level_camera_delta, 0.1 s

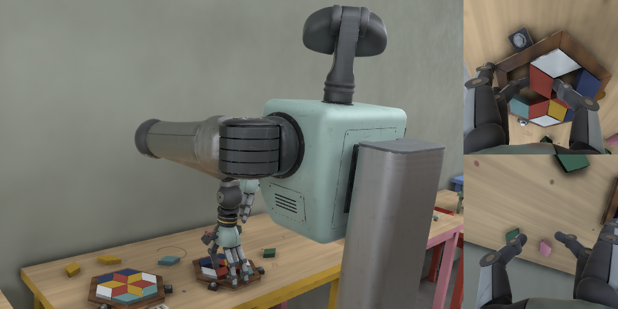R 103 537 1560, 0 100 0, -31 0 -95, 46, tips 0 -33 145, 23 100 131, 0 31 147, -23 101 131. L 31 617 1255, 0 100 -1, -68 1 74, 34, tips 0 28 144, 23 -79 145, 0 -24 147, -23 -79 145. Base. Camera 646, 2 20 98, 100 -10 0

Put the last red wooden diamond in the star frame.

R500500500500500500501i500503497m500500500r500502498 L499501499501501500499t500501500i500499500r500500500 B500500500
